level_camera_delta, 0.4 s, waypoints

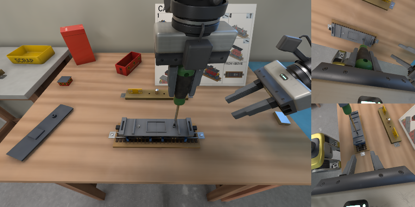R 201 255 221, -71 71 3, 5 0 100, 43. L 54 186 208, 0 100 0, 100 0 6, 32. Base. Head 0 48. Camera 387, 0 74 67, 100 0 0

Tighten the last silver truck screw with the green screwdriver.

R500500501 L499504499499611500490 B500500500
